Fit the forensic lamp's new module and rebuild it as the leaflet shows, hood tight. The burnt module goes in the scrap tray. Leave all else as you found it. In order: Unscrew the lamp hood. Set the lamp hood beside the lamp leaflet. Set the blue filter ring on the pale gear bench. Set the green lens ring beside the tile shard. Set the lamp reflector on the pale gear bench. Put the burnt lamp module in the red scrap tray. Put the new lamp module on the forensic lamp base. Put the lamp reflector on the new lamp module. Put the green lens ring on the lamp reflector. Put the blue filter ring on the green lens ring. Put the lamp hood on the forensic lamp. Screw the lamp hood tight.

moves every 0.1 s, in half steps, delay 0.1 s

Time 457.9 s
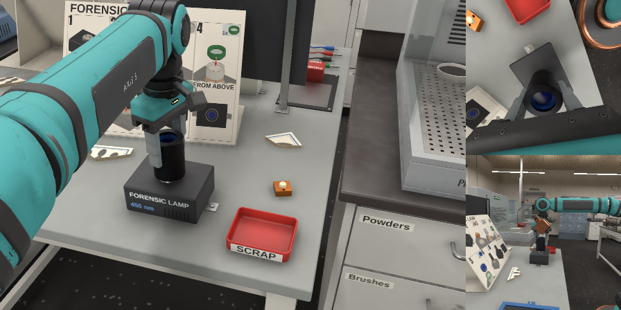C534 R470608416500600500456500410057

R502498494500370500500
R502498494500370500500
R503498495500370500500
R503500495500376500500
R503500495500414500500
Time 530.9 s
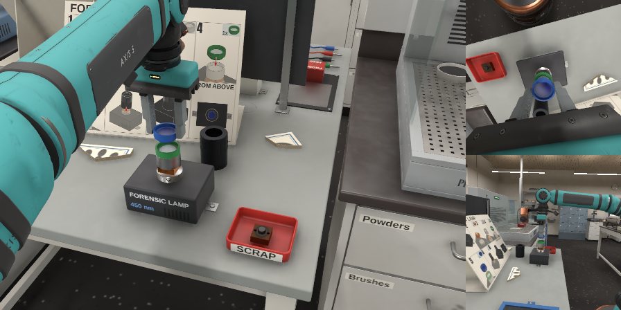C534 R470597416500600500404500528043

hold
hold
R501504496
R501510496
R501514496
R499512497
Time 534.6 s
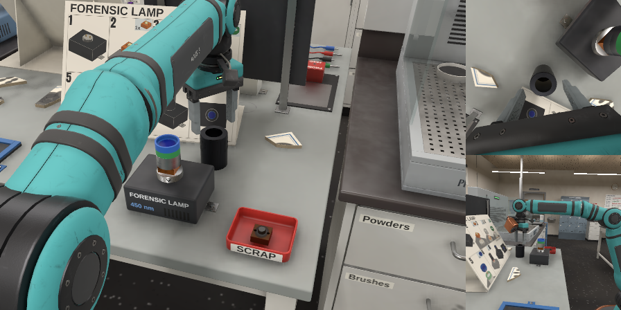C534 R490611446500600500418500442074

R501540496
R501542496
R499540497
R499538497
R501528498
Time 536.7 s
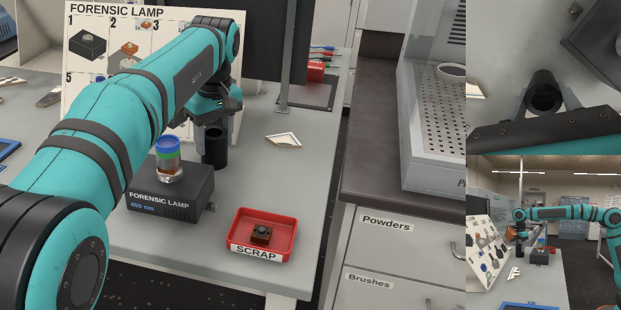C534 R490625446500600500418500442057

R497424491502450501500
R493404483502426501500
R485392473500406500500
R477390462500396500500
R469396450500392500500
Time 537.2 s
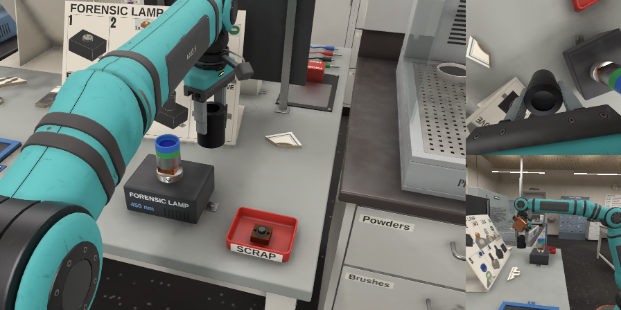C534 R488607443500600500457500410057

R463404438500390500500
R456414423500390500500
R450426417498390499500
R447440412498394499500
R447456415498402499500
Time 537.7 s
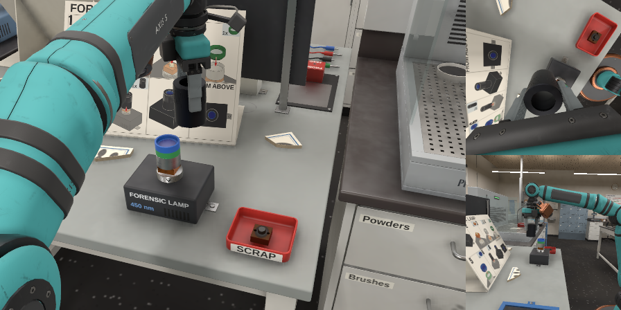C534 R479587428500600501542500409057

R455478428499418502500
R467498446499438502500
R481516468500464500500
R491522484
R499516494
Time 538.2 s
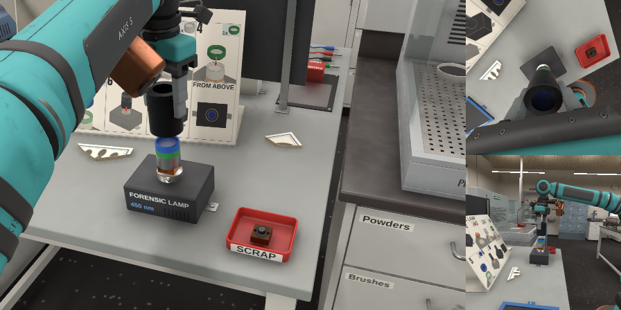C534 R470585415500600500581500442057

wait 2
R501496496500500500500
hold
R501498496
R499510497
R499522497
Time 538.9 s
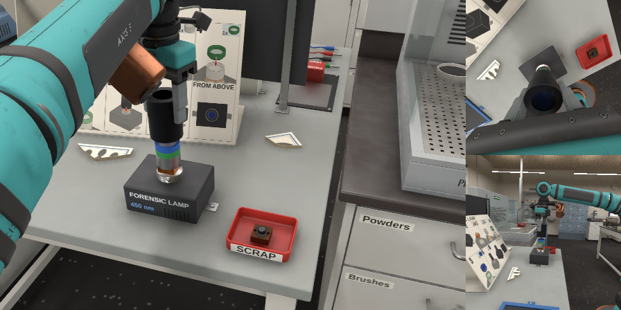C534 R470587415500600500582500442057

R499534497
R502538497
R501544496
R501550496
R499550497
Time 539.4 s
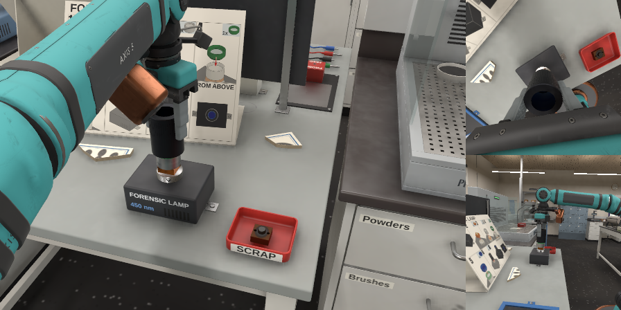C534 R470596415500600500582500442057

R501546498
R501536498
R499526497
R499520497
R499516497
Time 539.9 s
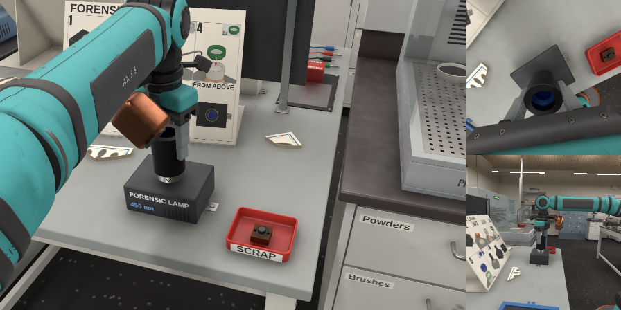C534 R470606415500600500582500442057

hold
R501502496
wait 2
R501500496500546500500
R501500496500592500500
R501500496500626500500
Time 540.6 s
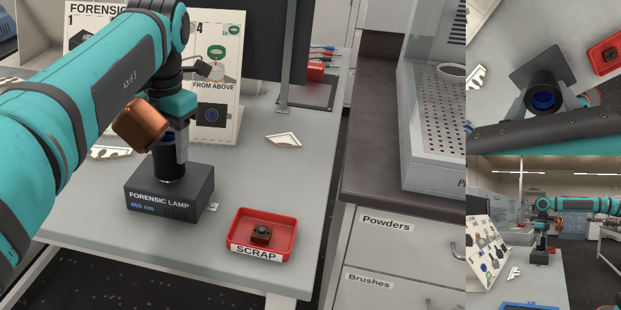C534 R470608415500600500578500437057

R501500496500632500500
R501500496500634500500
R501500496500634500500
R501500496500632500500
R501500496500632500500
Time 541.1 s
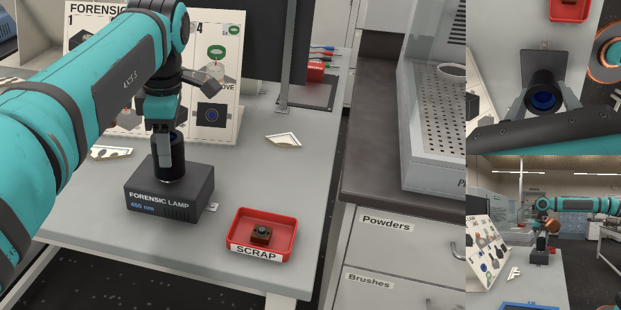C534 R470608416500600500487500401057

R501500496500632500500
R501500496500634500500
R501500496500634500500
R501500496500634500500
R501500496500632500500
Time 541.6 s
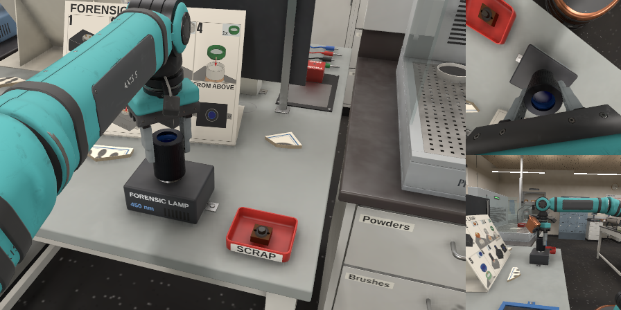C534 R470608416500600500408500461057

R501500496500632500500
R501500496500634500500
R501500496500634500500
R501500496500634500500
R501500496500632500500
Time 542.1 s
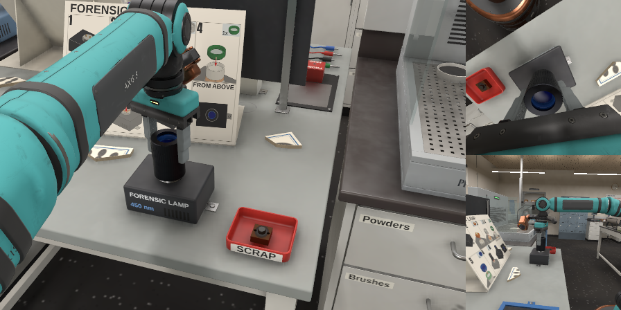C534 R470608416500600500420500560057

R499500494498632499500
R499500494498632499500
R499498494498634499500
R501498496500634500500
R501498496500634500500
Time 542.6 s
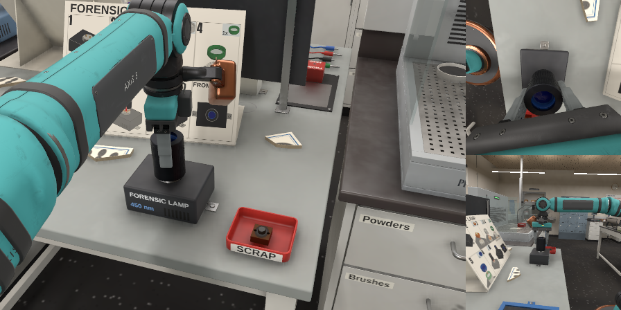C534 R471608416500600500512500599057

R501498496500632500500
R501498496500632500500
R499498497500624500500
R499498497500586500500
hold
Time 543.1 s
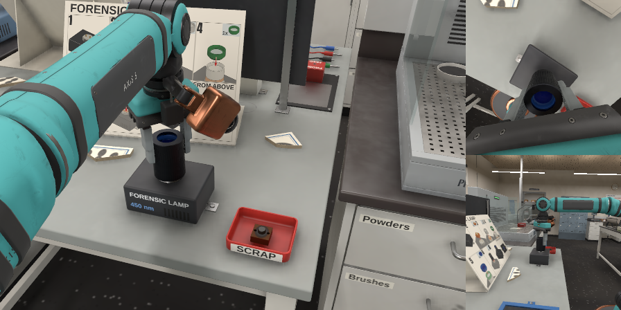C534 R470608415500600500592500540057

R499498497500510500500
hold
hold
R499498497500500500511
hold
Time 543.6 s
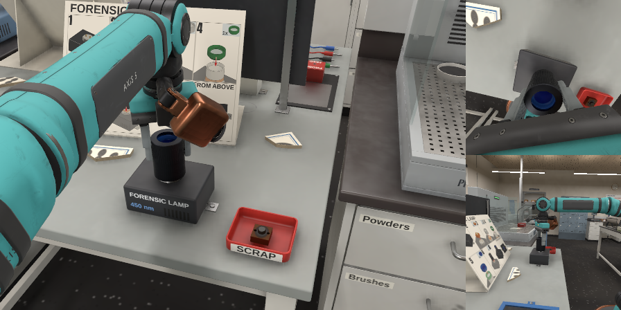C534 R470608415500600500597500523057

hold
R501498496
R501498496500492500500
R501498496500454500500
R501498498500410500500
R501498498500380500500
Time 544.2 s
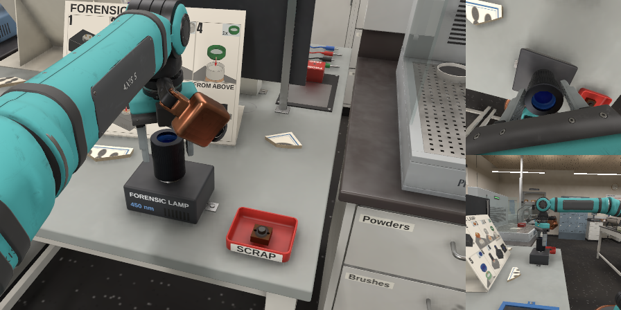C534 R470608415500600500595500531068

R501496498500370500500
R499496497500368500500
R499496497500368500500
R499498497500368500500
R501498496502370501500
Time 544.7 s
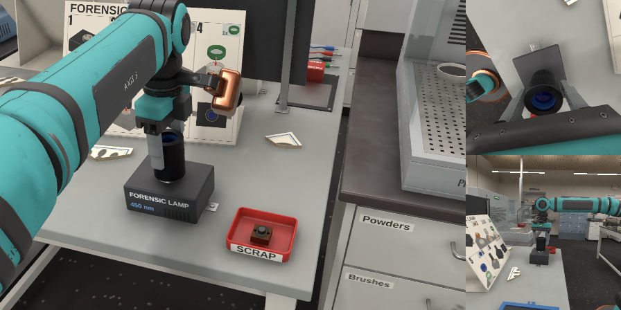C534 R470608415500600499526501597068

R501498496502370501500
R501496496502370501500
R499496497502368501500
R501498498502368501500
R501498498500368500500
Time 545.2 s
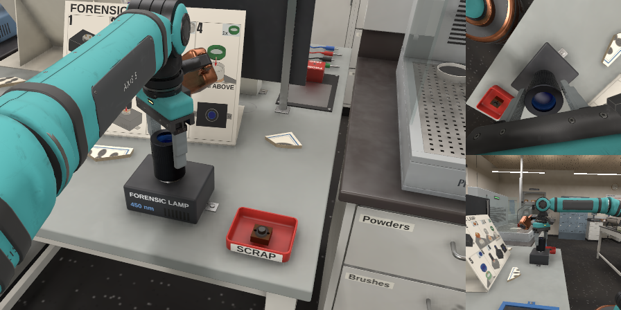C534 R470608415500600500430500571068

R501498498500370500500
R499496497500370500500
R501496496501370503500
R501496496501368503500
R502498497499368502500
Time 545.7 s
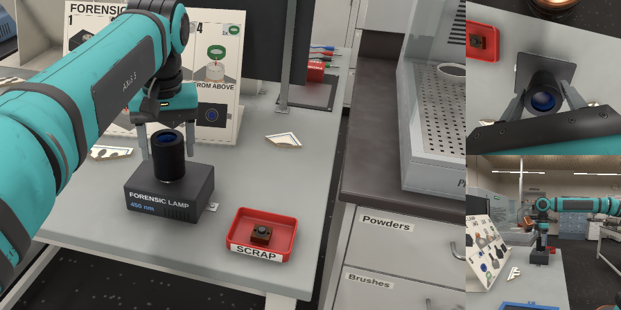C534 R470608415500600500403500475068

R501498498500370500500
R499498497500370500500
R499498497500370500500
R499498497500376500500
R501498498500416500500
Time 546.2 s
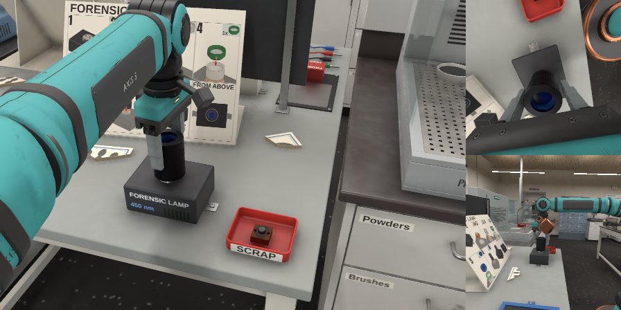C534 R470608415500600500472500404068

R499496497500460500500
hold
R499496497500498500460
R501498498500500500460
R501498498500500500460
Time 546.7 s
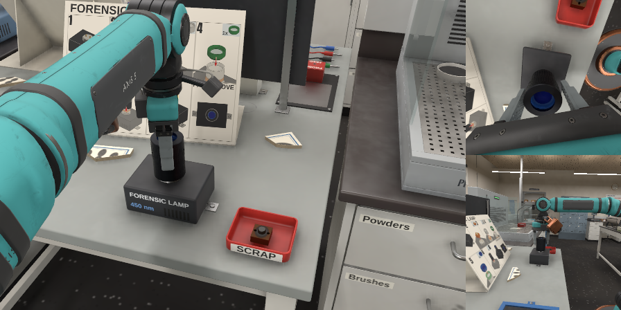C534 R470608415500600500510500400060

R501498496500502500490
R501498496500508500490
R501498496500546500490
R501498496500590500500
R501498496500622500500
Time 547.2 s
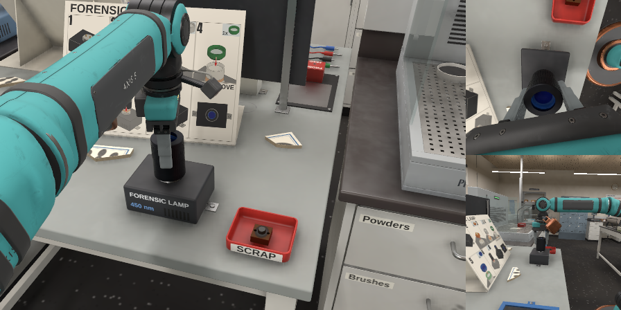C534 R470608416500600500494500400058

R501498496500632500500
R501498496500632500500
R501498496500632500500
R501498496500632500500
R501498496500634500500
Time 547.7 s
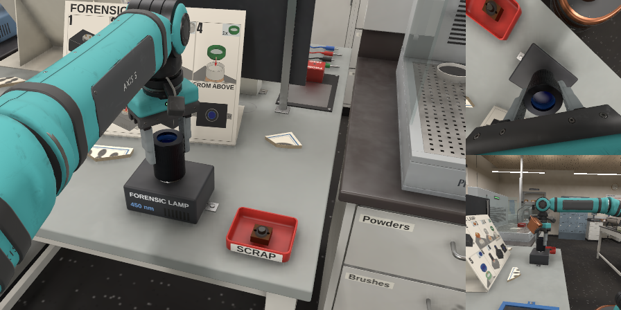C534 R470608416500600500412500453058

R501498496500634500500
R501498496500632500500
R501498496500632500500
R501498496500632500500
R501498496500632500500
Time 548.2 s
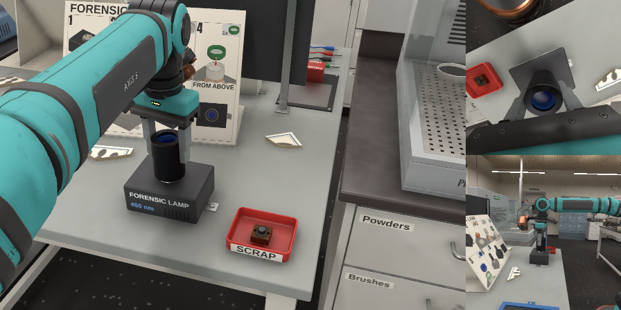C534 R470608416500600500415500552058

R499496494500632500500
R499496494500632500500
R499496494500634500500
R501496496500632500500
R501496496500632500500
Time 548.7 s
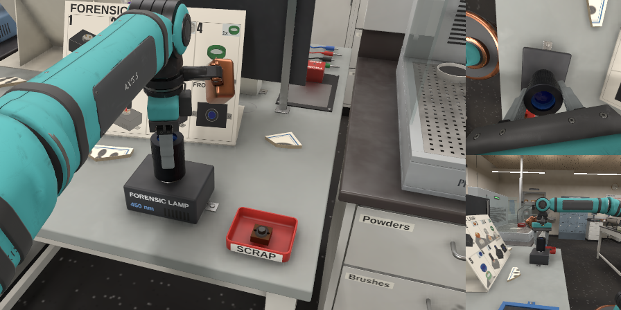C534 R471608416500600500502500600058

R501496496500632500500
R499496497500632500500
R499496497500632500500
R499496497500624500500
R499496497500586500500
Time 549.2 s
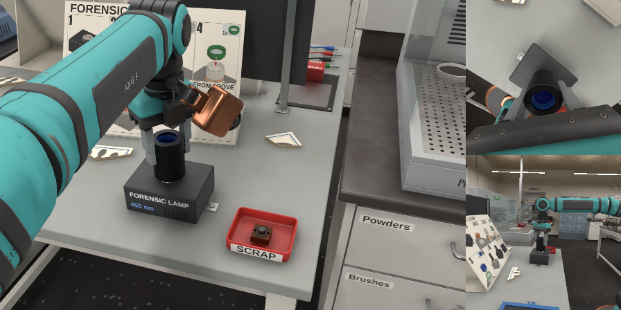C534 R470608415500600500588500548058

hold
hold
hold
hold
R501496496500500500510
hold
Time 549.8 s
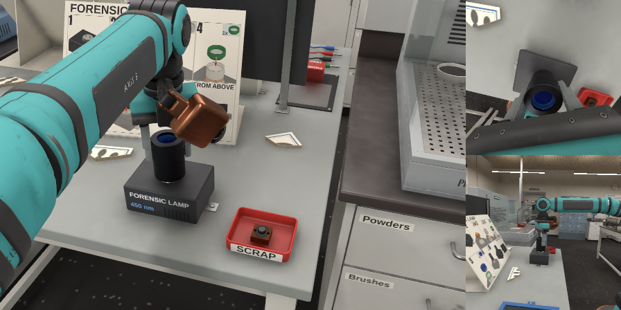C534 R470608415500600500597500523058

hold
hold
R501498498500476500500
R499498497500432500500
R499498497500392500500
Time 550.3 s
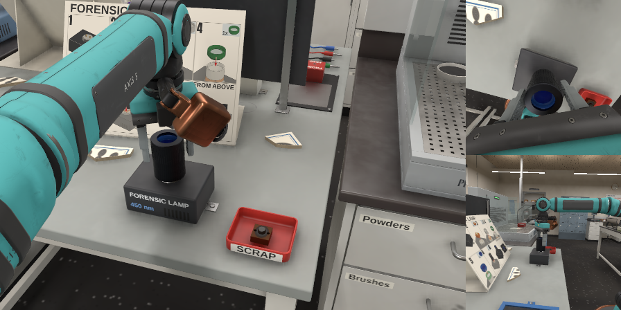C534 R470608415500600500595500531068

R499498497500372500500
R501496498500368500500
R501496498500368500500
R499496497503368499500
R499498497503370499500
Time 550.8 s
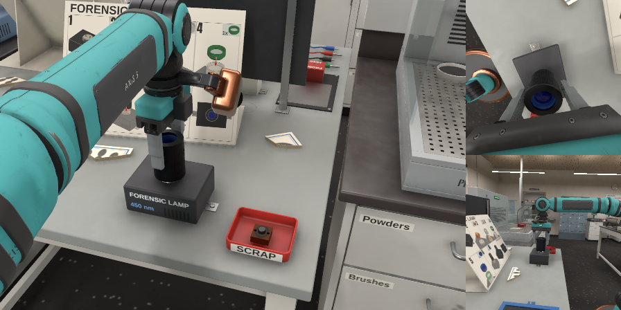C534 R470608416500600499526501597068

R501498496502370501500
R501498496500370500500
R499498497500368500500
R499496497502368501500
R501496498502368501500
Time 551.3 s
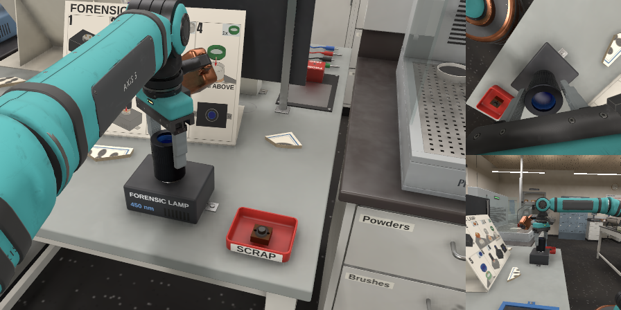C534 R470608415500600500430501571068

R502498497502370501500
R501498496500370500500
R501498496500370500500
R499496497499368502500
R501496498499368502500
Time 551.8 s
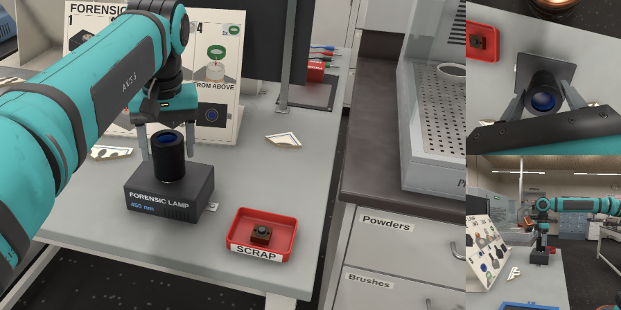C534 R470608415501600500403501475068

R501496498499370502500
R501498498500370500500
R499498497500370500500
R499498497500368500500
R499498497499394502500
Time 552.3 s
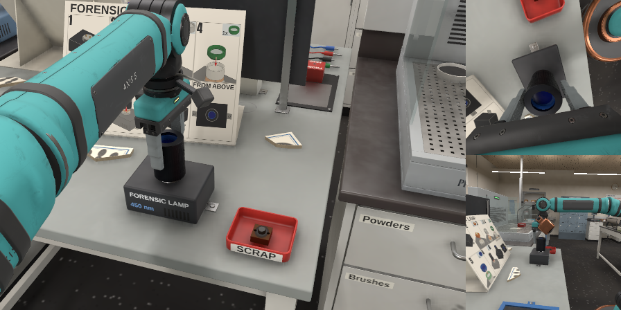C534 R470608415500600500472500404068

R501498496499438502500
hold
hold
R501496498500502500460
R501496498500500500460
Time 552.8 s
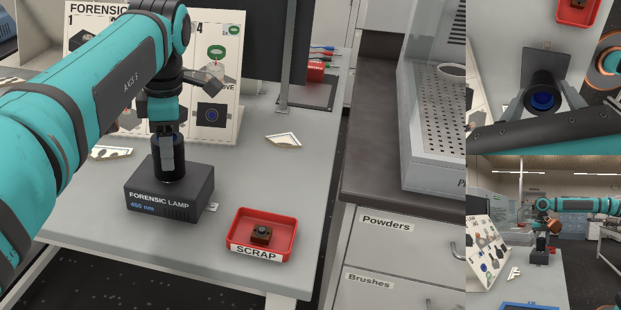C534 R470608415500600500510500400066

R499496497500500500460
R501496496500500500490
R501496496500526500490
R501496496500570500490
R501496496500610500500
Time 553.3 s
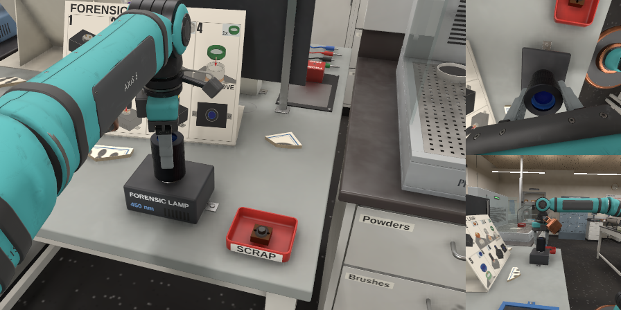C534 R470608416500600500501500400058

R501496496500628500500
R501496496500632500500
R501496496500632500500
R501496496498632499500
R501496496498632499500
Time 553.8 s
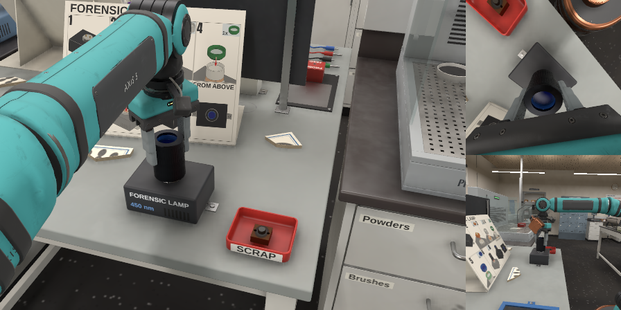C534 R470608416500600500417500444058

R501496496498632499500
R501496496500632500500
R501496496500632500500
R501496496500632500500
R501496496500632500500
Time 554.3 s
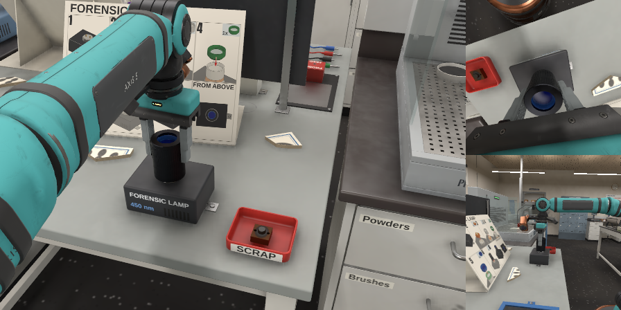C534 R470608416500600500410500543058

R501496496500632500500
R501496496500632500500
R501496496500632500500
R501496496498632499500
R501496496498632499500
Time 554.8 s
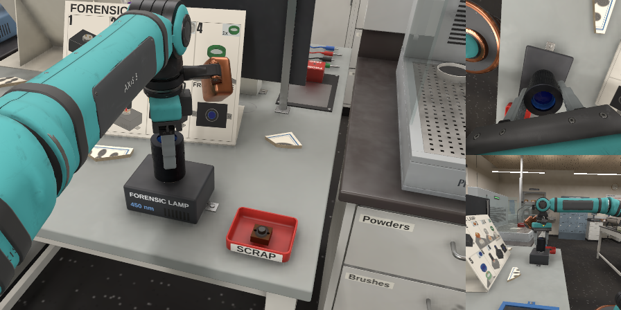C534 R470609416500600500492500600058

R501496496498632499500
R501496496498632499500
R501494496498632499500
R501494496498632499500
R501494496500606500500
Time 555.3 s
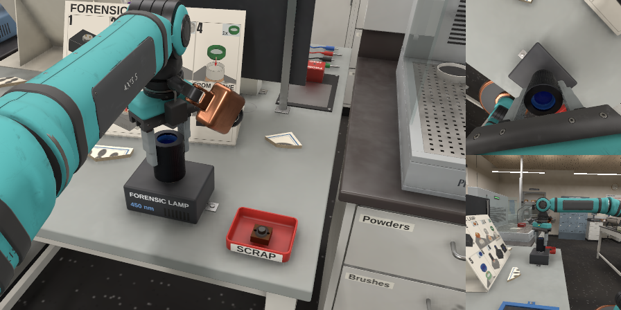C534 R470609416500600500582500557058

R501494496500562500500
hold
hold
hold
R501494496500500500510
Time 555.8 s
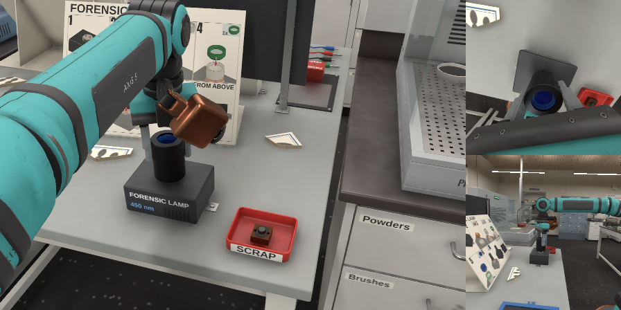C534 R470609416500600500597500522058

hold
hold
hold
R499498497500490500500
R499498497500452500500
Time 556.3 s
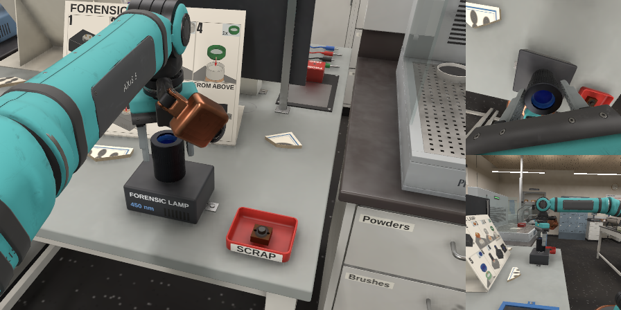C534 R470608415500600500597500522068

R499498497500410500500
R501498498500380500500
R501498498500370500500
R499498497500368500500
R499498497500368500500
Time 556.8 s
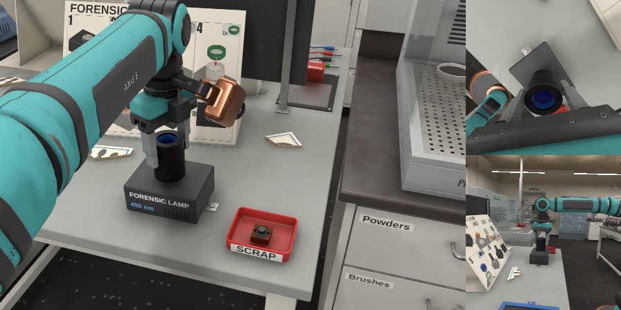C534 R470608415500600500554500584068

R501496496500368500500
R501496496502370501500
R501496496502370501500
R499498497502370501500
R501498498502368501500
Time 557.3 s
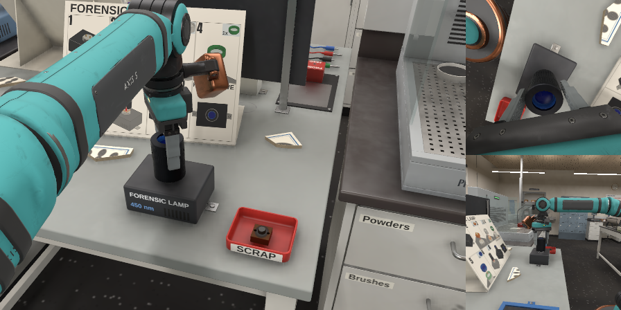C534 R470608415500600500455500589068

R501498498502368501500
R501496498502368501500
R499496497500370500500
R499498497500370500500
R501498496500370500500
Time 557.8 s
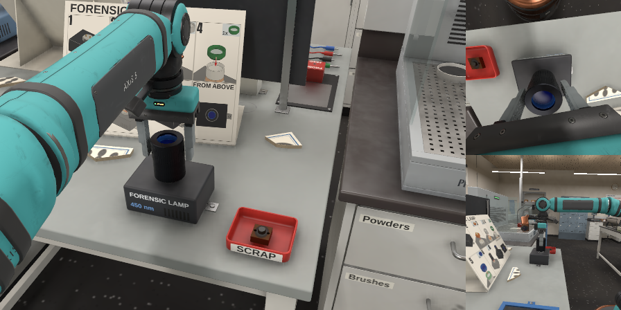C534 R470608415500600500400500506068

R501498496499368502500
R501496496499368502500
R501498498499370502500
R501498498502370501500
R501498498500370500500
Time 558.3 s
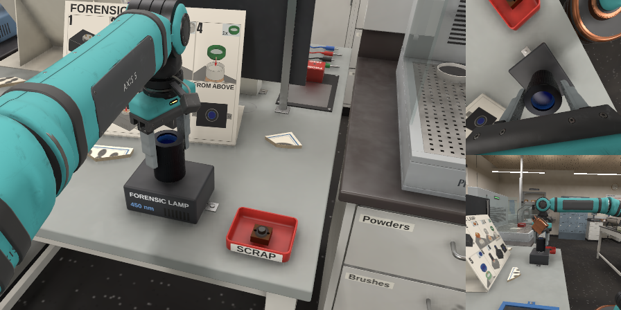C534 R470608415500600500444500417068

R499496497500376500500
R499496497500416500500
R499496497499460502500
hold
R501498498500498500460
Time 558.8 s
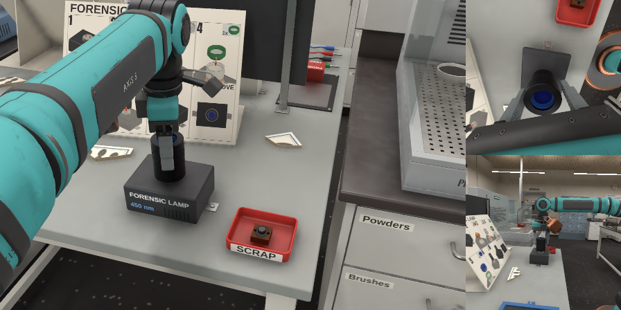C534 R470608415500600500510500400068

R499498497500500500460
R501498496500500500460
R501498496500502500490
R501498496500508500490
R501498496500546500490
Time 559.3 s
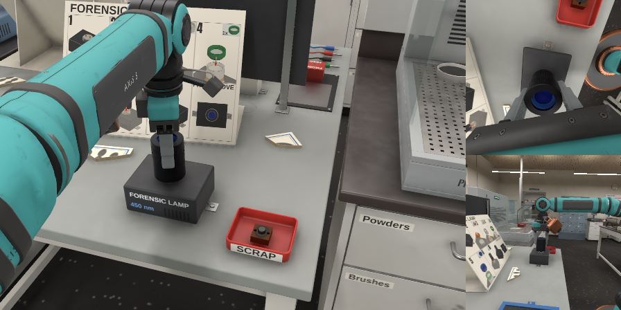C534 R470608416500600500510500400057

R501498496500590500500
R501498496500622500500
R501498496500630500500
R501498496500632500500
R501498496500632500500
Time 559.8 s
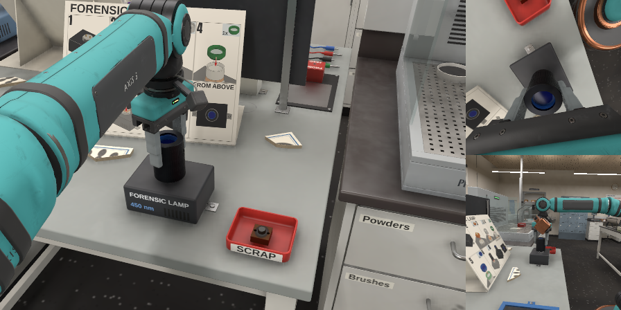C534 R470608416500600500439500421057

R501496496500632500500
R501496496500632500500
R501496496500632500500
R501496496500632500500
R501496496500632500500
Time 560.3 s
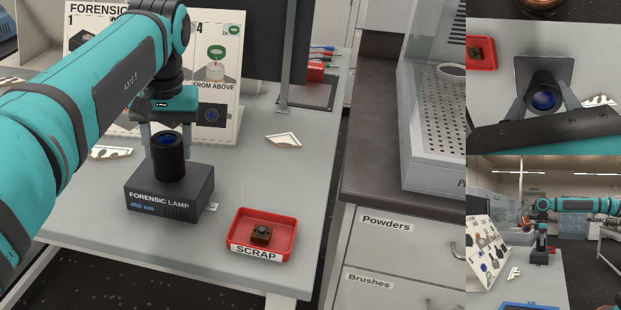C534 R470608416500600500401500513057

R501496496500632500500
R501496496500632500500
R501496496500632500500
R501496496500632500500
R501496496500632500500
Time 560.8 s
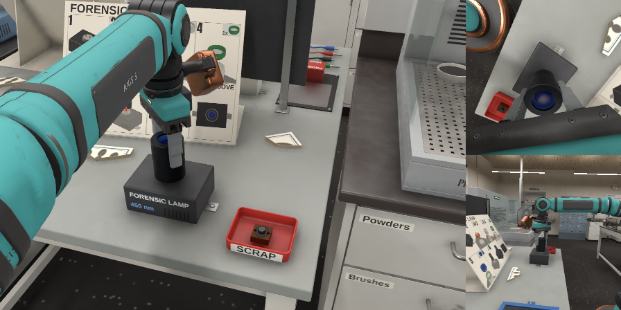C534 R470608416500600500470500595057

R501496496500632500500
R501496496500632500500
R501496496500632500500
R501496496500628500500
R501496496500616500500
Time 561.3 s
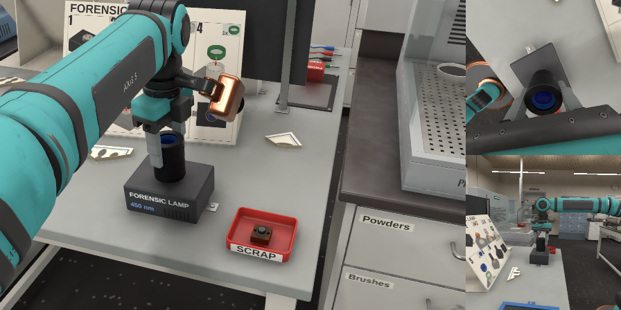C534 R470608416500600500558500581057

R501496496500600500500
R501496496500582500500
R501496496500564500500
R501496496500542500500
hold
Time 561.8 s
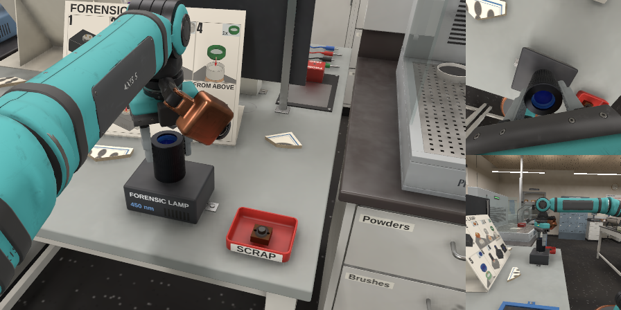C534 R470608415500600500596500529058

hold
hold
R499496497500504500518
hold
hold
